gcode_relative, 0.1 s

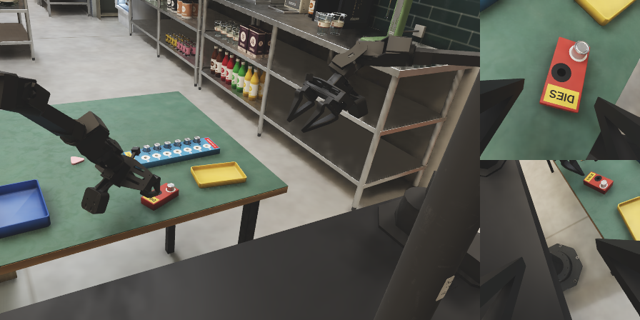R 263 -197 1059, 1 65 -76, 98 -15 -11, 66. L 414 107 856, 27 -55 -79, -88 -47 3, 66. Camera -365 344 1422, 73 -46 -50, -48 -87 11

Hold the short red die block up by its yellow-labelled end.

T2 G91 G1 X-0.3 Y-2.0 Z-7.0 A0.3 B-0.7 C-0.9 S66.0
